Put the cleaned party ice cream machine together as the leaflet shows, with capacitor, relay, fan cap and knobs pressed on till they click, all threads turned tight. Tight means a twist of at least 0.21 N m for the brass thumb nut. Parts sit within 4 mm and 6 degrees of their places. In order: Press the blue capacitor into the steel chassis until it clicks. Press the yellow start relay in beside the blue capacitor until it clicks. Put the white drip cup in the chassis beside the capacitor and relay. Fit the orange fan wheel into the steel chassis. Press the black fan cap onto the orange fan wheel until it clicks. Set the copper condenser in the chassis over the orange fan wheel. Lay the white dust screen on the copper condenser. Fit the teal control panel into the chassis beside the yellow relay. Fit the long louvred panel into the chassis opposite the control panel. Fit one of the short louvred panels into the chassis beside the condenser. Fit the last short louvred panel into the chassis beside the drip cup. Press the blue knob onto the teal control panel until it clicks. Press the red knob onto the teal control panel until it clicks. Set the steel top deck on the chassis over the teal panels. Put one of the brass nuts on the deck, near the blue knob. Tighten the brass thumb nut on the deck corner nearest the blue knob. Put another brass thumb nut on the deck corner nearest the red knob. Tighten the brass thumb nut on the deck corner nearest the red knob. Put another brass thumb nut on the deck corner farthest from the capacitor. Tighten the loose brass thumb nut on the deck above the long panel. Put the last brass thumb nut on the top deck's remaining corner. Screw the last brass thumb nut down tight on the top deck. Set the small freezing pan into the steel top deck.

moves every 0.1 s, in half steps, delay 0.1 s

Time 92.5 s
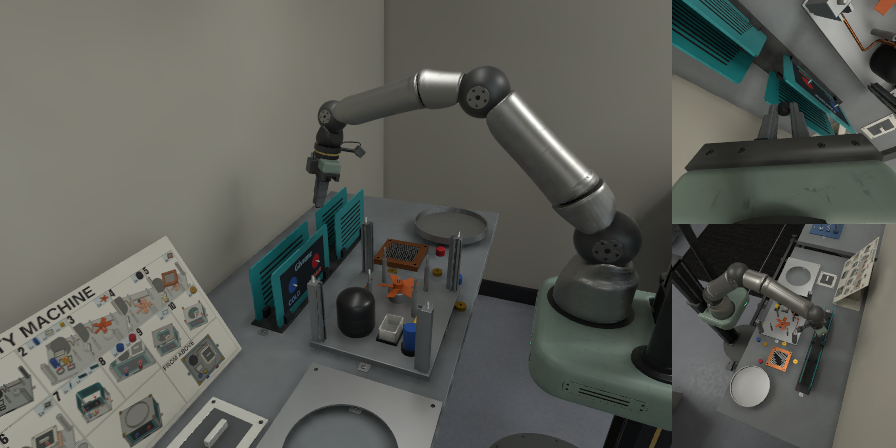C526 R485617509478597492540501408017e572542471

R604500414499454498500e586434466
R603508412499454498500
R602520415499454498500
R600532415499454498500
R594552421499454498500
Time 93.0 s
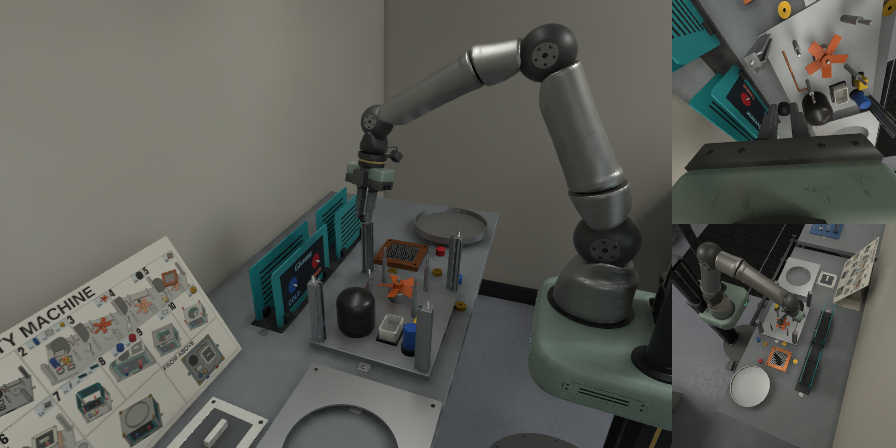C526 R514619486484597483575501434017e595524460

R583572431499458498500
R560590450499470498500
R537598471499484498500
R518584486
R505558497500498500500
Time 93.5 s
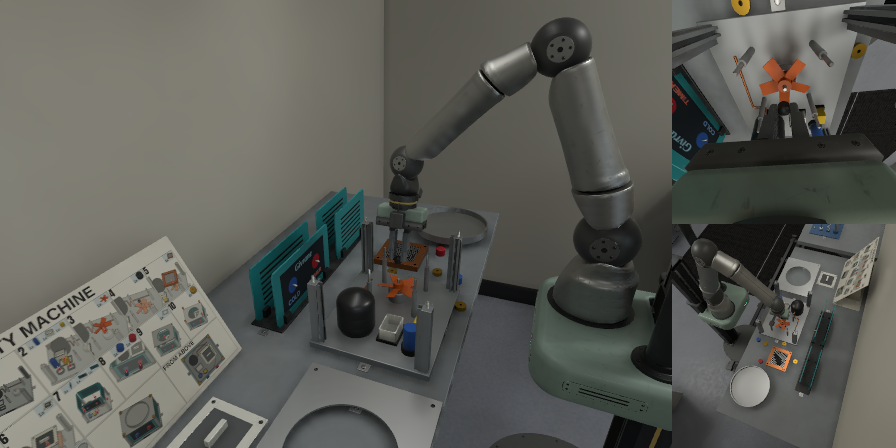C526 R532643472491597479591500458017e598523459

R500536500
R500522500
hold
R500502500
hold
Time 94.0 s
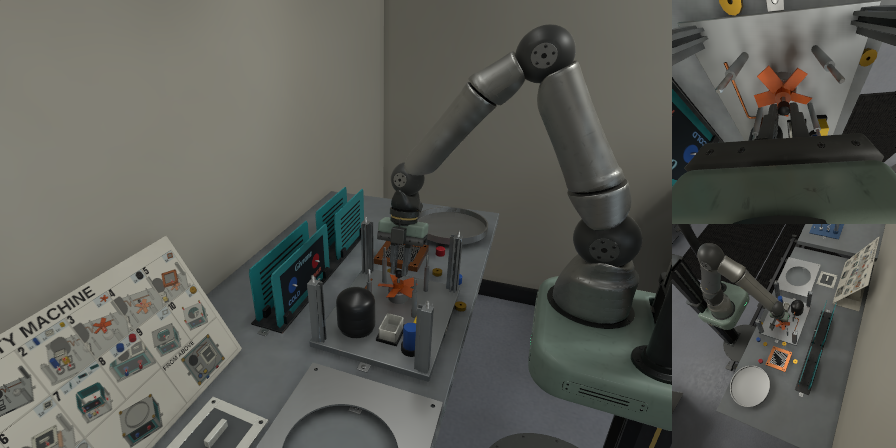C526 R532648472491597479591500458017e595525461

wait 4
R500504500
R498510501
R500514500
R500514500
R500508500
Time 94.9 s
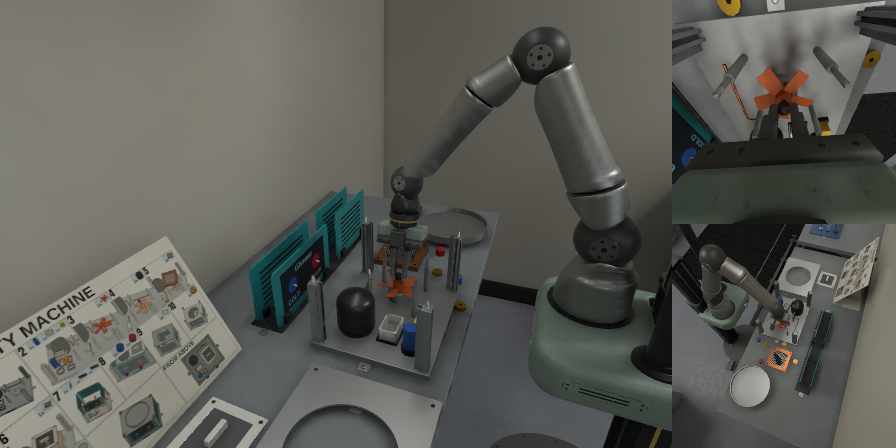C526 R532651472491597479591500458017e593526462

hold
hold
R500506500
R500512500
R500514500
R500514500
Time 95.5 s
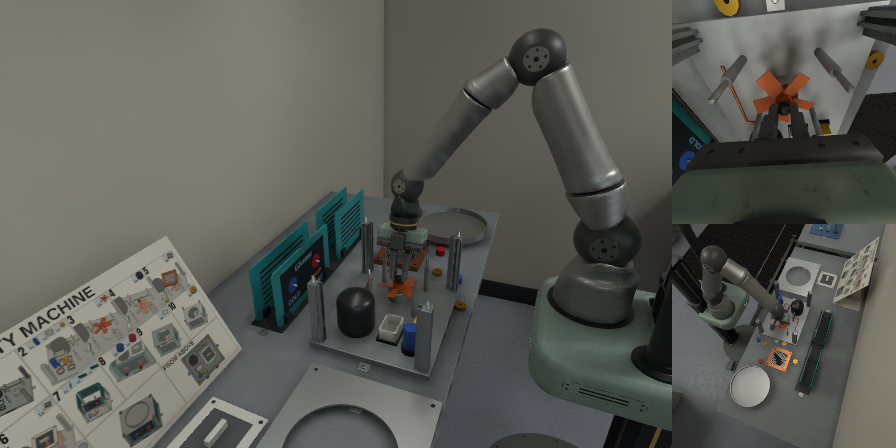C526 R531652472491597479591500458017e592526463

hold
R500514500
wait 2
R500508500
R500504500
R500498500
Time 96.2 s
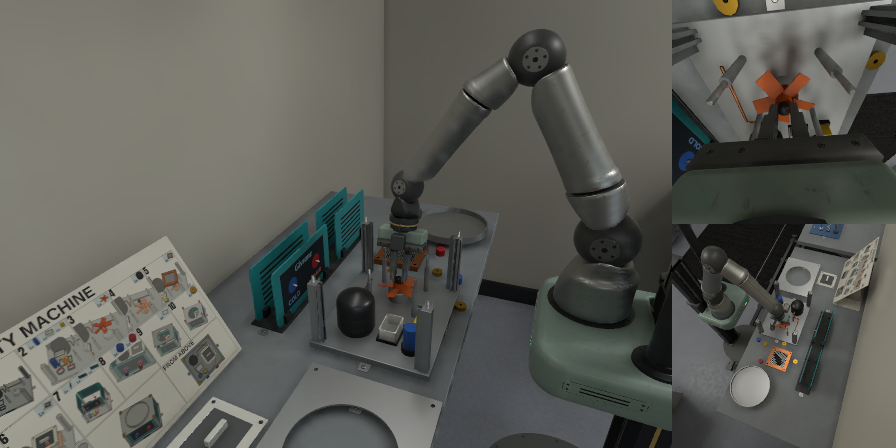C526 R531653472491597479591500458017e592527463

R500494500
hold
R500492500
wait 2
R500496500500500500512
R500498500
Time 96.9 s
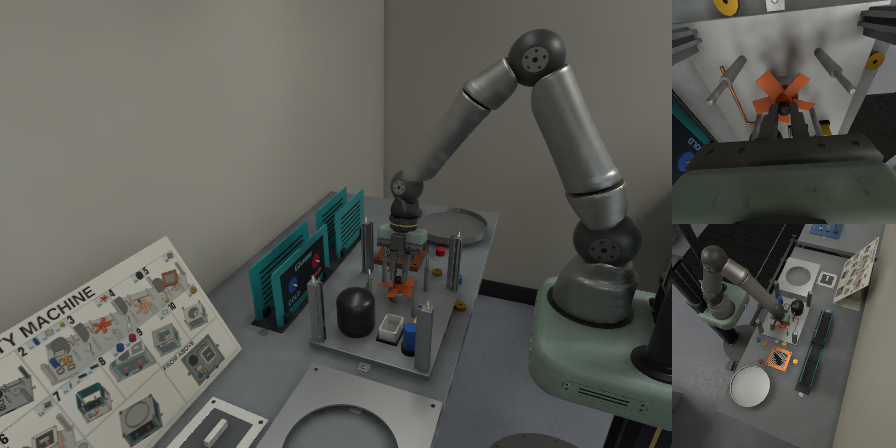C526 R531653472491597480591500458017e592526463

R500490500
R501484502
R501480502
R500480500
R502488499
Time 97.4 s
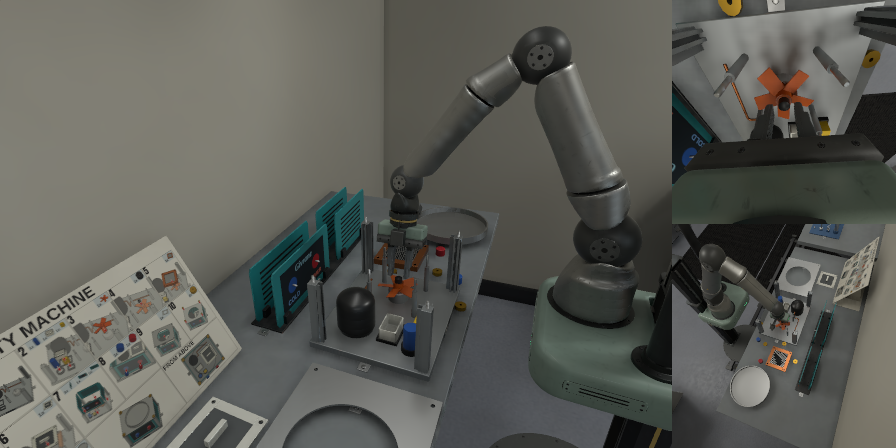C526 R531649472491597480591500458029e594525461

R500496500
R500500500
hold
hold
hold
R500486500500500500535
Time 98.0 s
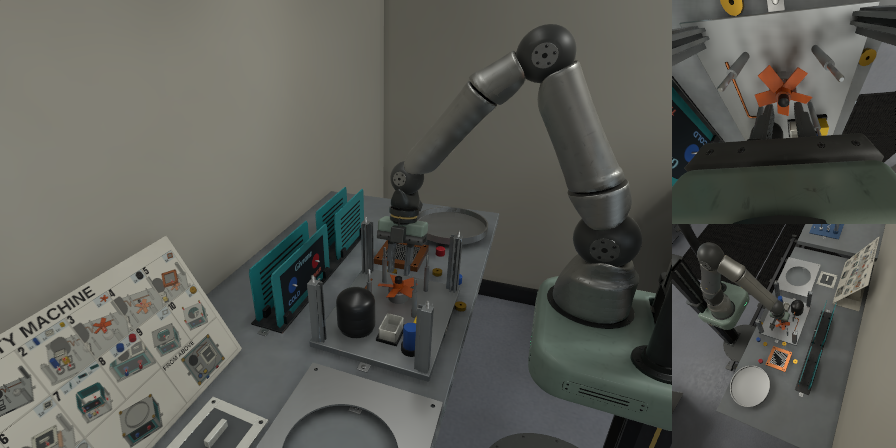C526 R532647472491597480591500458029e595525461

R500470504
R503446519504500500500
R507428539505500497500
R514428569507500496500
R518446599509500495500
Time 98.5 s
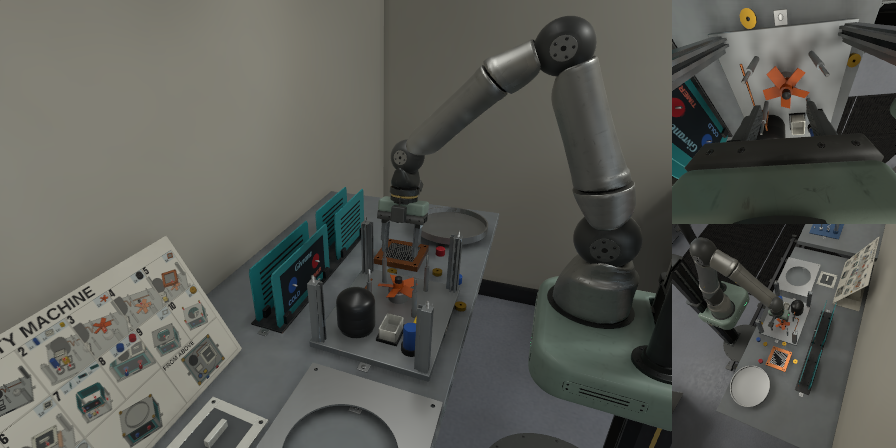C526 R533632481492598484591500458064e602521457

R521468613511500494500
R522486619511500494500
R523504621509500495500e486518546
R522520619509500495500e481522553
R519542610512500496500e473528555
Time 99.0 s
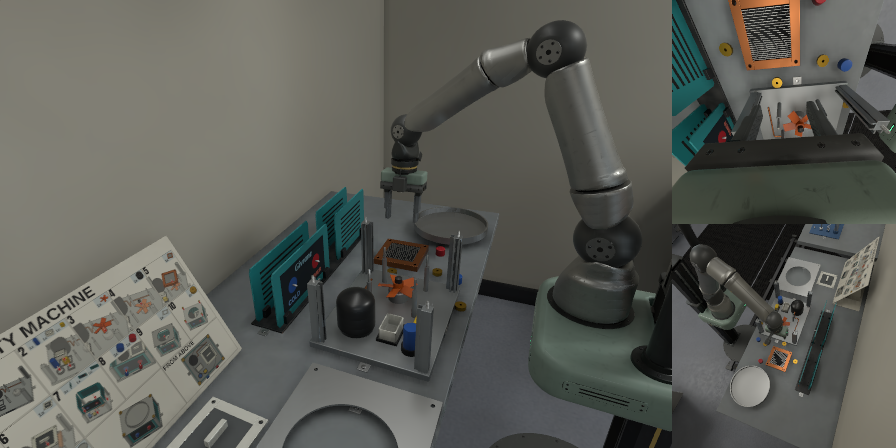C526 R539630514497600492591500458064e599525467

R518564594512500496500
R513580563509500495500
R506584533507500496500
R502570512
R501548502
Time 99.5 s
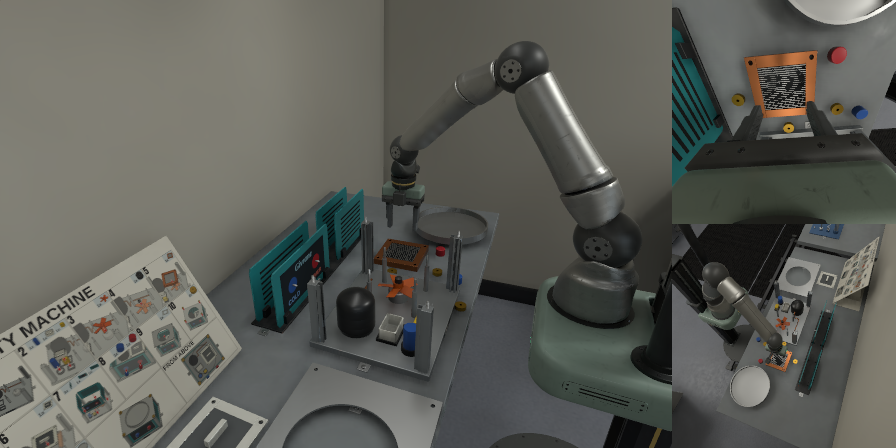C526 R542648529500600499591500458064e592532478

R499530498
R499518498
hold
R500502500
hold
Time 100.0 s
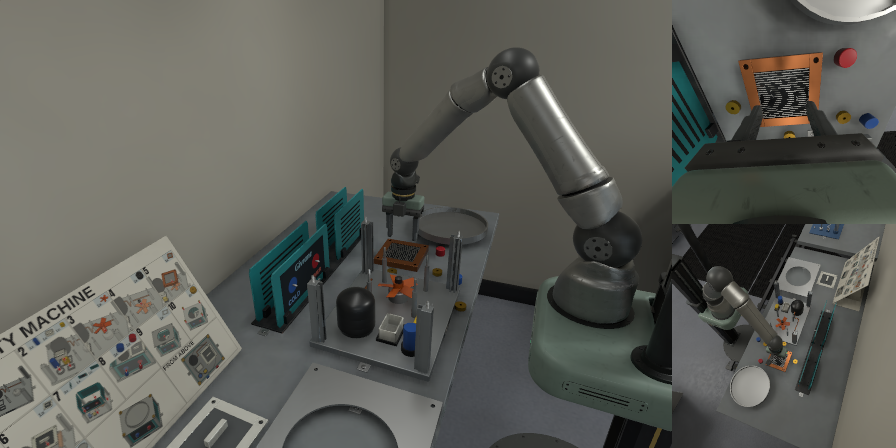C526 R542654529500600499591500458064e589535481

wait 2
R499506498
R500516500502500499500
R498530501
R498540501
R501544502
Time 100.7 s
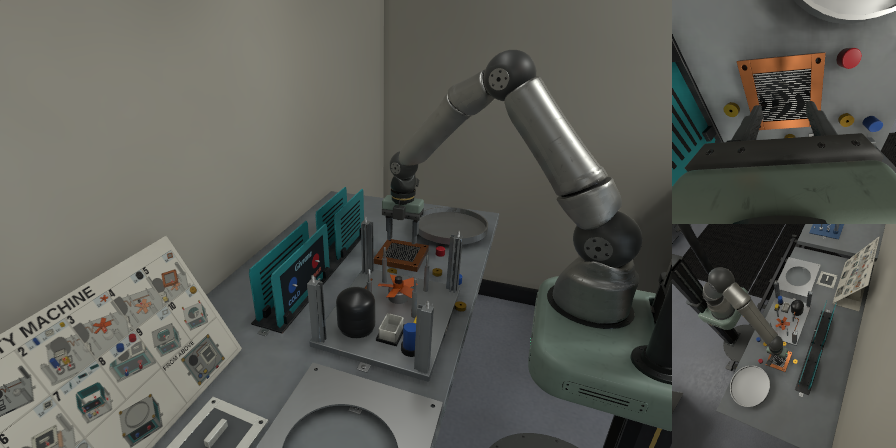C526 R541659529500600500591500458064e586538483

R500540500
R500528500
R500516500
R500508500
hold
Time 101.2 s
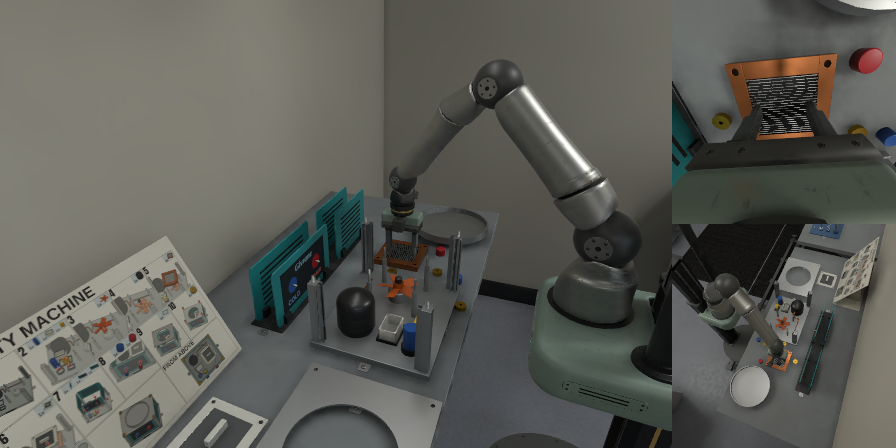C526 R541667529500600500591500458064e583541485

hold
R500504500500500500511
hold
R500500500
hold
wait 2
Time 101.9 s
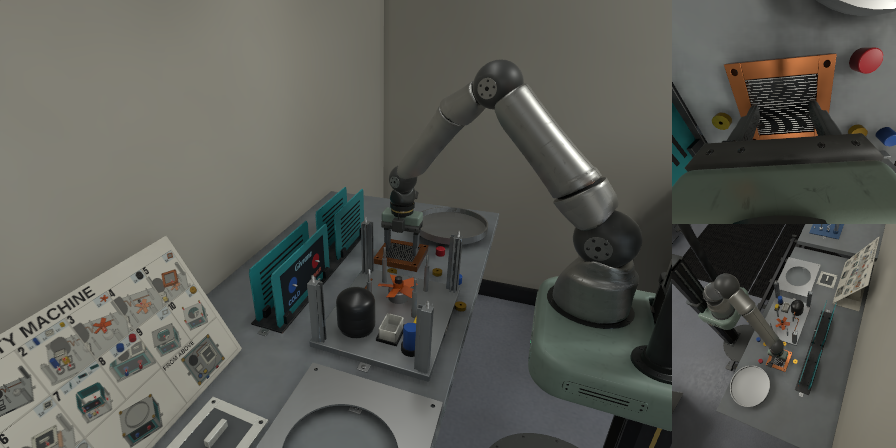C526 R541667529500600500591500458072e583541485

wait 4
R500492500
R500480500
R500454500
R500428500
R498408501
R498398501
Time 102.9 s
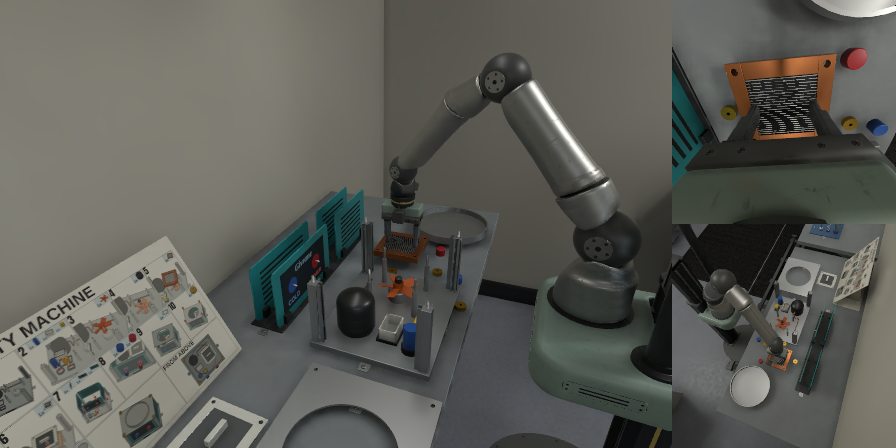C526 R541655529500600500591500458072e589534479

R499396498
R499396494
R496400480
R493406461
R489424440
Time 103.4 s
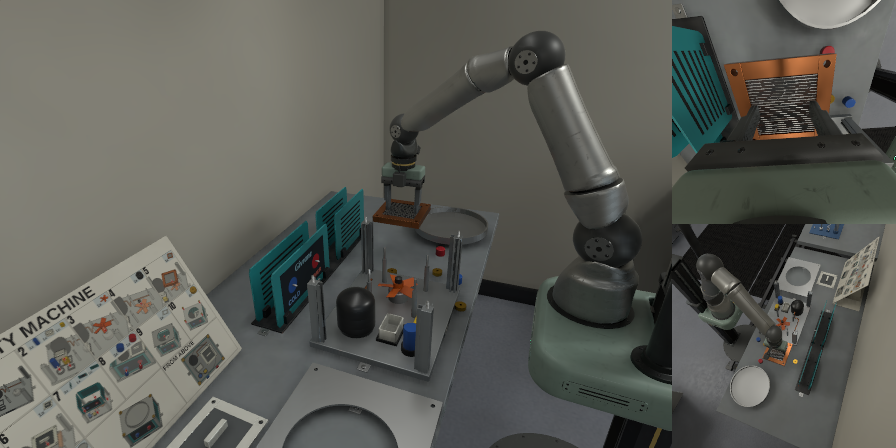C526 R541626526500600500591500458072e599525468

R487448423
R483470412
R482486406
R482494401
R481498399
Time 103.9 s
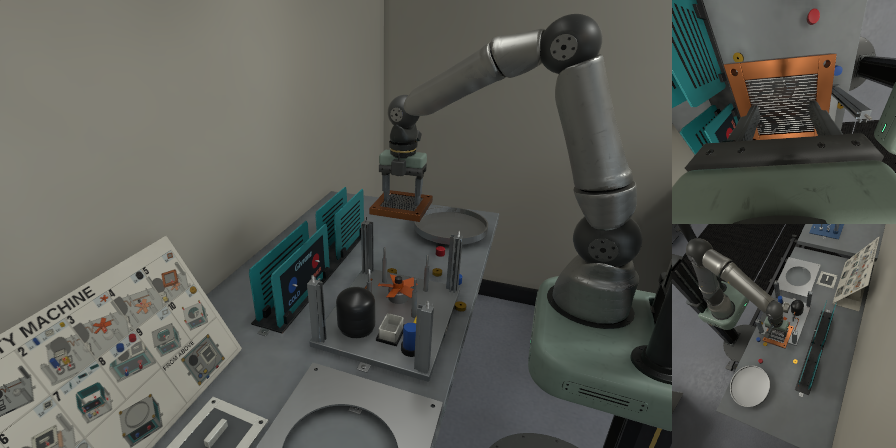C526 R537616505500600500591500458072e604521457

R480504398
R481512399
R485530411
R489552427
R491560453
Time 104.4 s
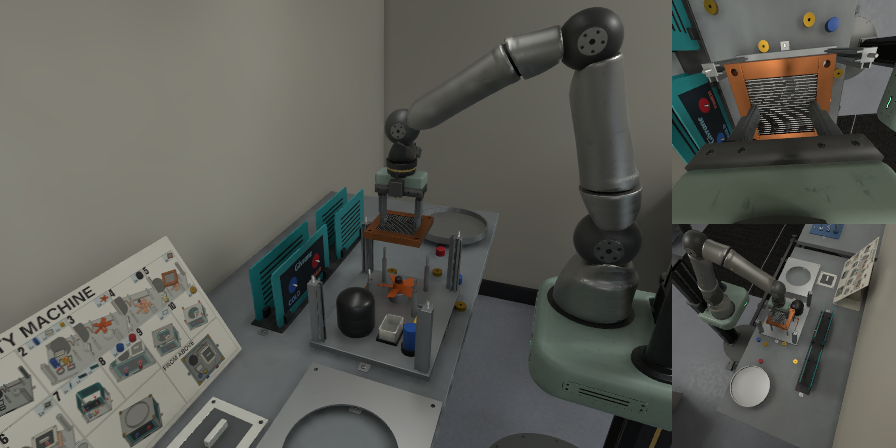C526 R532622476500600500591500458072e606519449

R497556481
R501540497
R500524500
R500510500
hold
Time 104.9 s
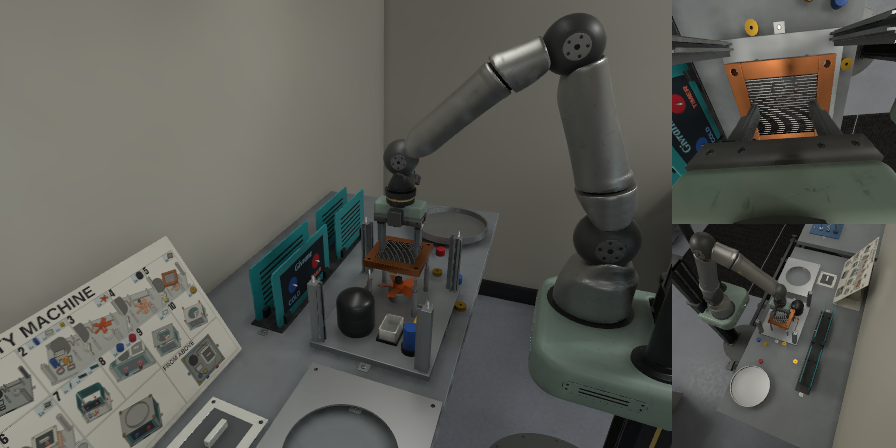C526 R532634472500600500591500458072e601521451

hold
hold
hold
R500502500
R500508500
R502512499
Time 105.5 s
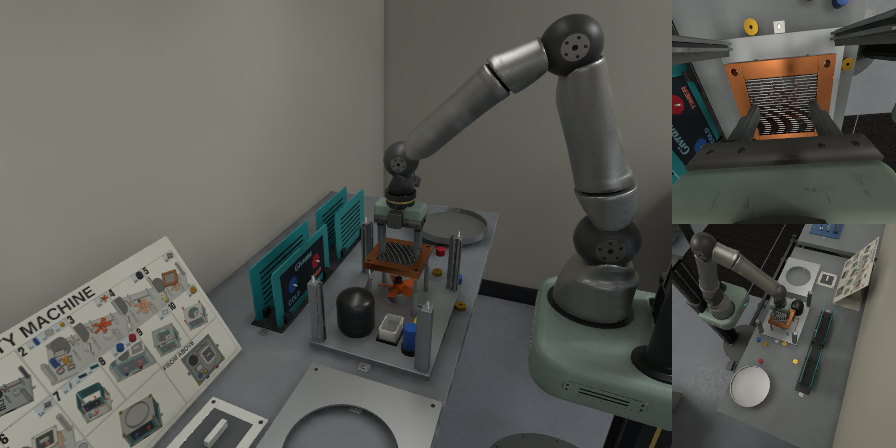C526 R532635472500600500591500458072e600521451

R502510499
R500506500
hold
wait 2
R500500500
R500506500
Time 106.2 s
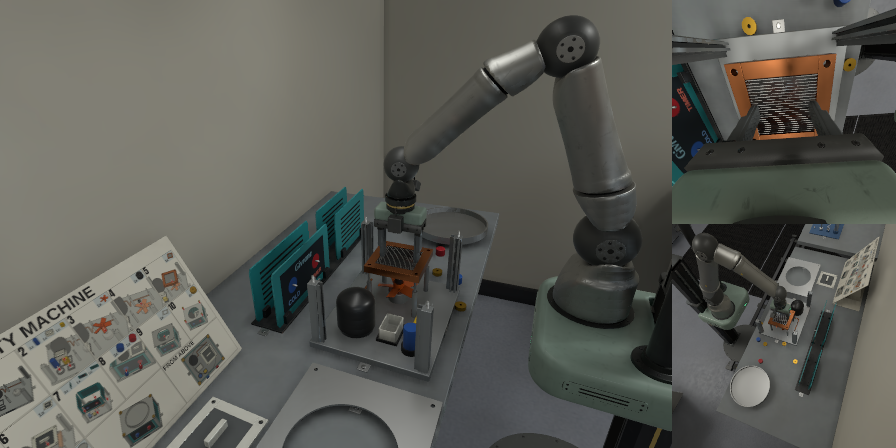C526 R532637472500600500591500458072e599521451

R500516500
R500524500
R500524500
R502520499
R500516500
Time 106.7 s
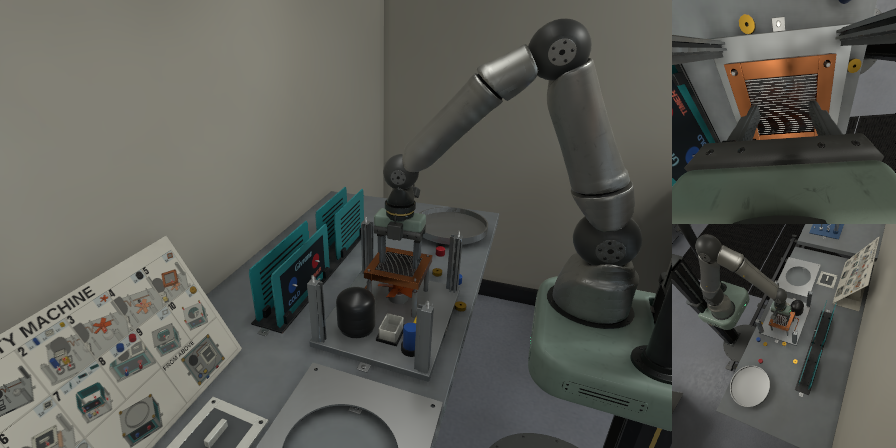C526 R532642472500600500591500458072e596522452

R500510500
hold
hold
hold
R500500500500500500490
hold
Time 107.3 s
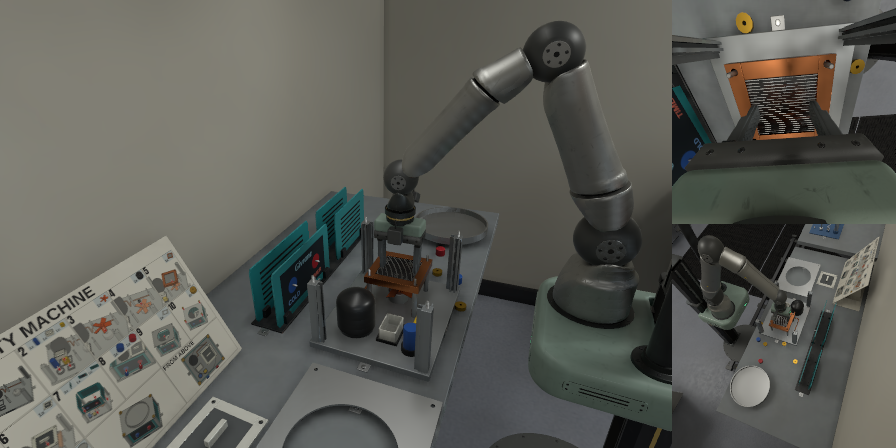C526 R532644472500600500591500458072e595523453

hold
hold
R500498500
R500492500
R500486500
R500486500
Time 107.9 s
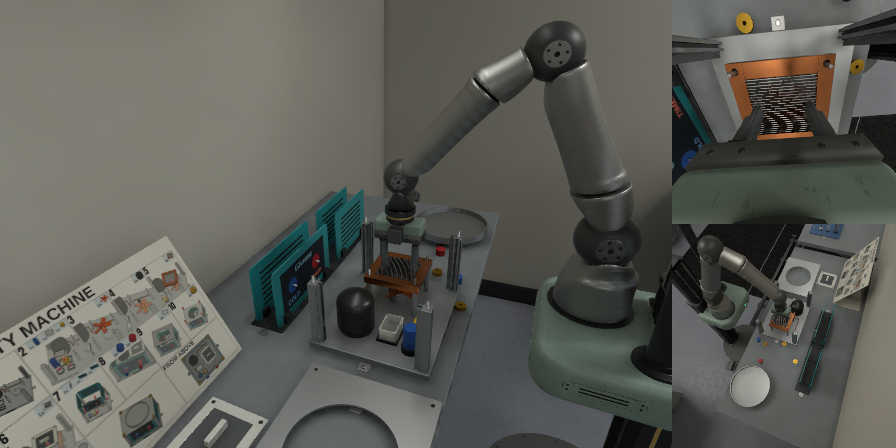C526 R532643472500600500591500458062e595523453

R500490500
hold
hold
hold
R499484498500500500472
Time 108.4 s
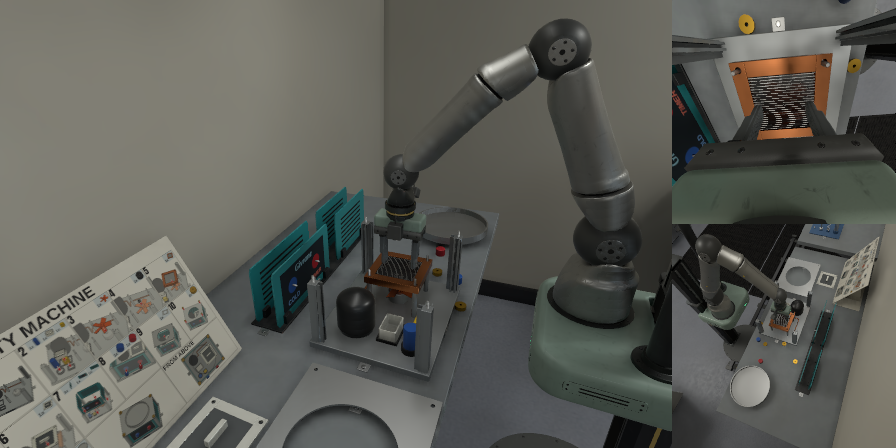C526 R532641472500600500591500458062e596522452

R495464496
R485438485498500501500
R469418471496500502500
R449416450493500504500
R430428431491502505500
